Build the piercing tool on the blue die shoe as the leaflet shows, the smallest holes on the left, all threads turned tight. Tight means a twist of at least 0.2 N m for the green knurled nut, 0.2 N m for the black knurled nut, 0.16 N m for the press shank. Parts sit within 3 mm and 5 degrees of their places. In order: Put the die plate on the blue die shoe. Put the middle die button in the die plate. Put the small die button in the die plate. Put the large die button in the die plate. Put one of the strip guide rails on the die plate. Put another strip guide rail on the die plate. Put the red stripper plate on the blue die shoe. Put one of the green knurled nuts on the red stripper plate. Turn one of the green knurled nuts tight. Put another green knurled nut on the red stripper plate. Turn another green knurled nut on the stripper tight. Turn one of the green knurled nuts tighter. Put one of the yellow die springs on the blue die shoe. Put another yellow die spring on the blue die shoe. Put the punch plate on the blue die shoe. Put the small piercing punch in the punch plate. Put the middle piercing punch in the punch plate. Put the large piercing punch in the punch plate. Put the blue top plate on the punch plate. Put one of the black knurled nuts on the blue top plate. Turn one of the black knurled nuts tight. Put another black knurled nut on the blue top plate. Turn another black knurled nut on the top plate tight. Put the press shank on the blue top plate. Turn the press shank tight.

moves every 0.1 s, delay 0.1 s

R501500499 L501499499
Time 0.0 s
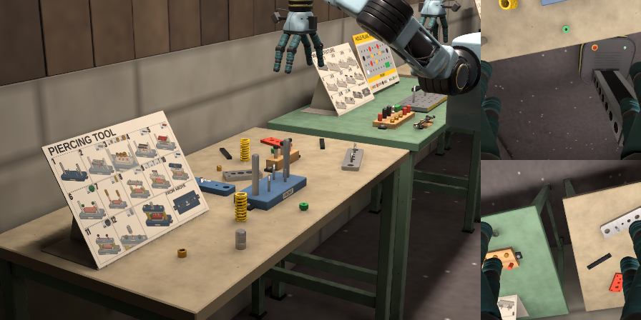C518 R659570794500600500430500428112t519434631i519566631m481566631r481434631e728526762 L537568658500600499570501571112t519566631i519434631m481434631r481566631e576533595

B503501502
B509505507
B518509514
L497502500 B527514520
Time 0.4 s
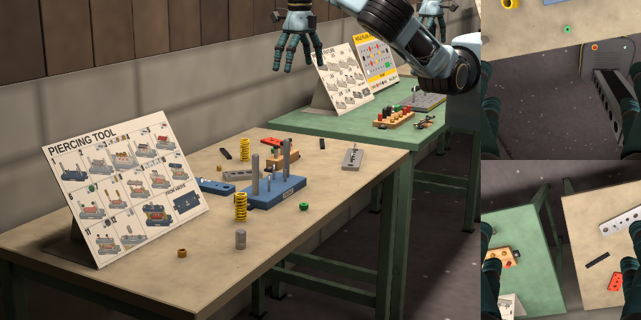C518 R656571794500600500431500427112t519434631i519566631m481566631r481434631e726526763 L535567656499600499569501572112t519566631i519434631m481434631r481566631e575533595

R495500500 B536518526
B543522532
B548525536
B552528539
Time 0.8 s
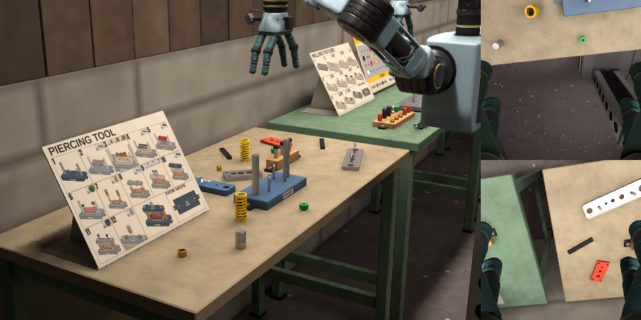C518 R627571797500600500438500422112t519434631i519566631m481566631r481434631e702526771 L518568650500600499563501578112t519566631i519434631m481434631r481566631e565533592

B555530541
B556530543
B556530542
B554529541
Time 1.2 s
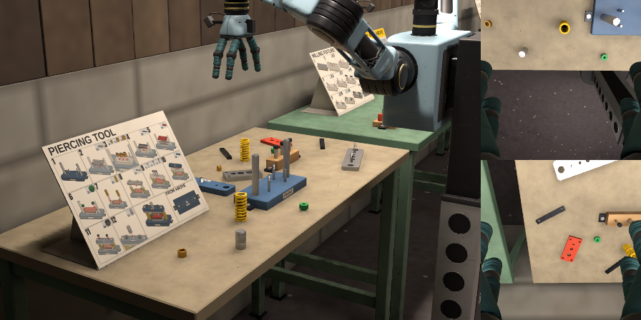C518 R584571797500600500448500415112t519434631i519566631m481566631r481434631e663526780 L494568637500600499553501585112t519566631i519434631m481434631r481566631e548533586

B550527538
B545523534
B539520529
B532516524
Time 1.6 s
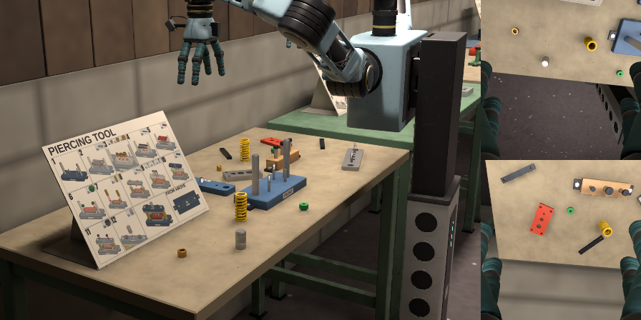C518 R546571792501600500457500410112t519434631i519566631m481566631r481434631e626526785 L474568624500600499543501590112t519566631i519434631m481434631r481566631e534533578

B524512518
B515507511
hold
hold
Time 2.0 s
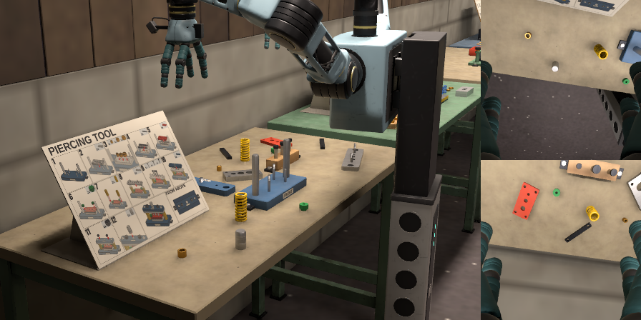C518 R530571789501600500462500408112t519434631i519566631m481566631r481434631e608526785 L467568617500600499539501592112t519566631i519434631m481434631r481566631e528533574

B500500500
hold
R498503502499503500500
R498507505499507502500
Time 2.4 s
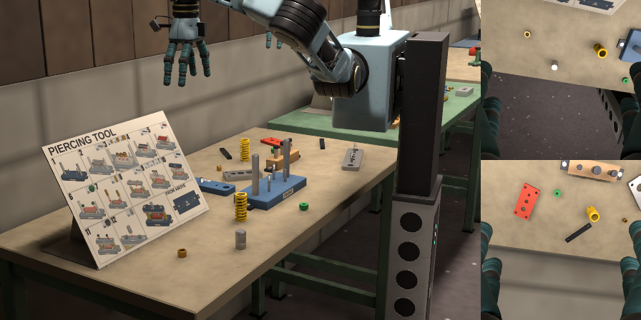C518 R532570789500600500462500408112t519434631i519566631m481566631r481434631e607526785 L469567618500600499539501592112t519566631i519434631m481434631r481566631e527533574

R501512508497512504500
R505518512496517506500e511517512
R505524515493523506500e513524515
R503531516491528507500e515531518
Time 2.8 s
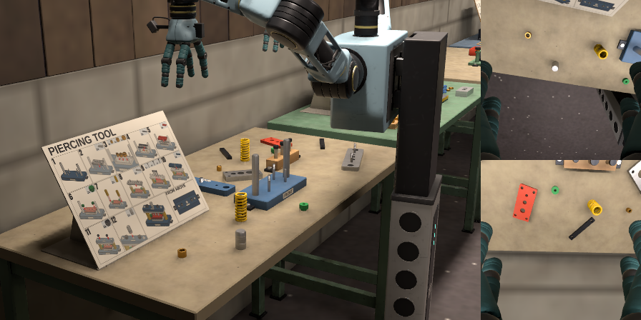C518 R531575792496600497449495414112t519434631i519566631m481566631r481434631e609529787 L467568617500600499539501592112t519566631i519434631m481434631r481566631e527533574

R500539516488534508500e517537519
R498546512485538508500e519544520
R495553506482541508500e519552520
R491558497478543508500e517562519
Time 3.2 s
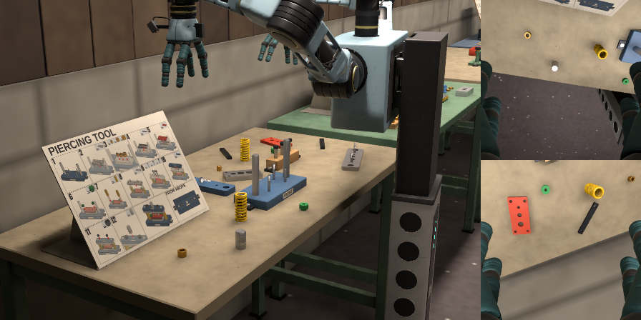C518 R531587797484598487422480440112t519434631i519566631m481566631r481434631e615540793 L467568618500600499539501592112t519566631i519434631m481434631r481566631e527533574

R485562485473545507500
R478562471468546506500
R469560455464545505500e504582506 Le500499501
R456561446467538511500e496587501
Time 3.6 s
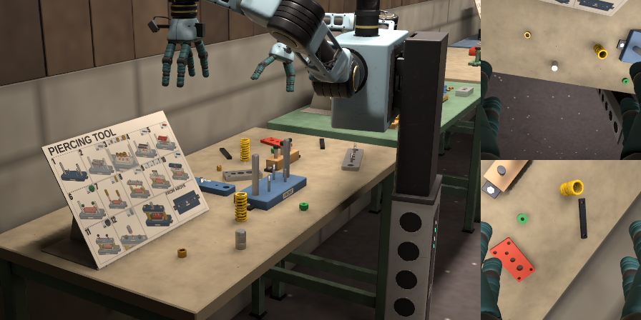C518 R525607792466590471407463493112t519434631i519566631m481566631r481434631e620560799 L468568618500600499539501592112t519566631i519434631m481434631r481566631e527533574

R444560455489518524500e491576497
R441555479523492537500e490550496
R447543499555468547500e492521498
R456527504576452551500e496505500
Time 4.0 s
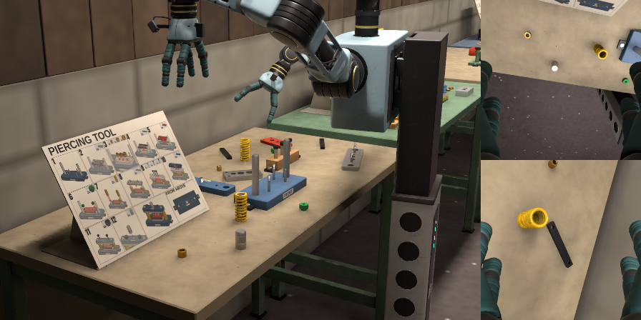C518 R508626781440575473420440510112t519434631i519566631m481566631r481434631e618584799 L467568618500600499539501592112t519566631i519434631m481434631r481566631e527533574

R461507492584446554500e496501501
R460481472581447557500e490508500
R456451448570451563500e480517499
R456427423558453567500e468523498
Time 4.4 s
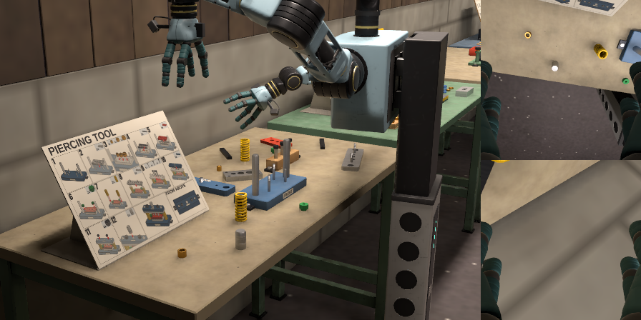C518 R493627778413546486482442421112t519434631i519566631m481566631r481434631e615587799 L468568618500600499539501592112t519566631i519434631m481434631r481566631e527533574

R467415400550452568500e457525497
R487420381546448566500e448523495
R511437371546444563500
R532463370548441558500
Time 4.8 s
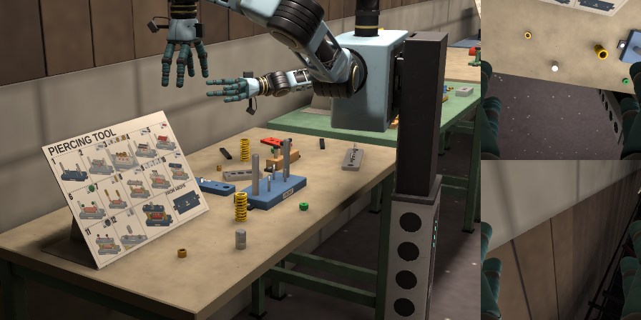C518 R481601746414497449551506414112t519434631i519566631m481566631r481434631e604594798 L467568618500600499539501592112t519566631i519434631m481434631r481566631e527533574

R548491379551440554500
R556519397554441548500e438490489
R556542422556443543500e440484487
R549558451558446538500e444478486
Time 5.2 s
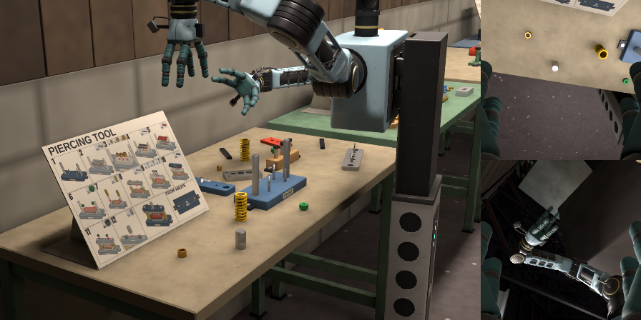C518 R496597706467502406563575480112t519434631i519566631m481566631r481434631e584595796 L467568618500600499539501592112t519566631i519434631m481434631r481566631e527533574

R538566479560450533500e447471485
R525567504560456529500e453470484
R511560524559462525500
R499550538556467522500
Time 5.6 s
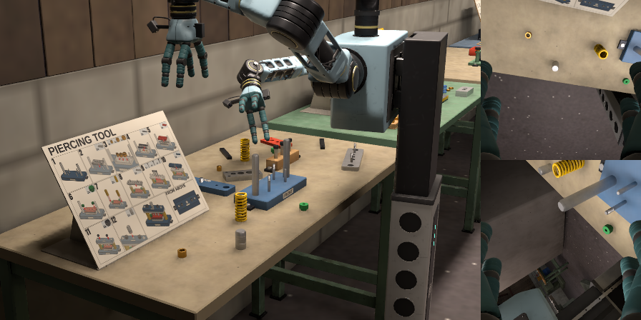C518 R509619698507557418523579557112t519434631i519566631m481566631r481434631e568588791 L467568617500600499539501592112t519566631i519434631m481434631r481566631e527533574

R489537547553473519500
R483524550548478517500
R480513548543483515500
R480504543536487513500e483477487
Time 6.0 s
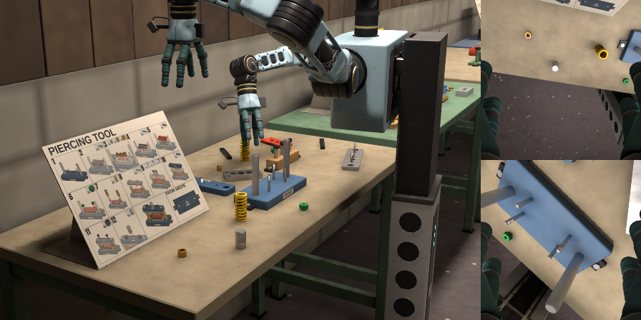C518 R507632713510593464488537592112t519434631i519566631m481566631r481434631e557578786 L467568617500600499539501592112t519566631i519434631m481434631r481566631e527533574

R483499536529491510500e488484488
R487496527522493508500
R492496518514496505500
hold
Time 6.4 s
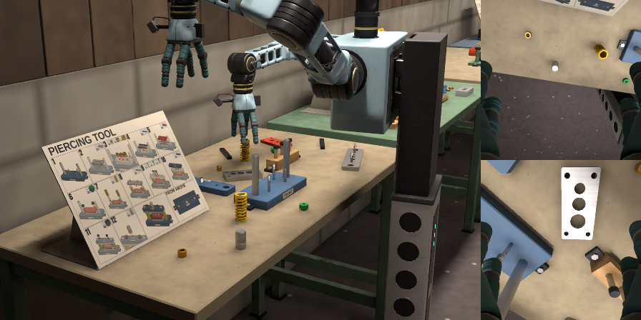C518 R501633724502600496476505597112t519434631i519566631m481566631r481434631e553572783 L467568617500600499539501592112t519566631i519434631m481434631r481566631e527533574

hold
R500499502
hold
hold
hold
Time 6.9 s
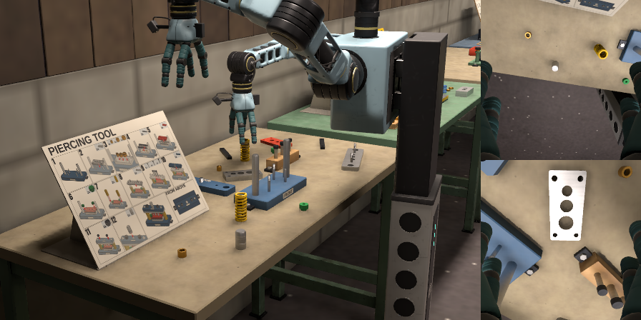C518 R500633726500600500475500597112t519434631i519566631m481566631r481434631e552571782 L467568617500600499539501592112t519566631i519434631m481434631r481566631e527533574

hold
hold
R503499501
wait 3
R501499500t500501500i500499500m500499500r500501500 Lt500499500i500501500m500501500r500499500
R501496500t500512500i500488500m500488500r500512500 Lt500488500i500512500m500512500r500488500
